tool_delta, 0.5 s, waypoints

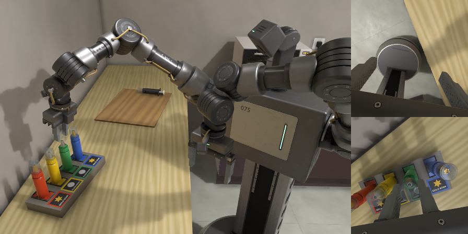R -405 548 829, -20 98 9, 40 -1 92, 29. L 105 529 622, 0 100 0, -79 0 62, 110. Base. Camera 742, 1 49 87, 100 -1 0

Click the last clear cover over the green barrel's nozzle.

R494499529500500500471 L500500500 B500500500
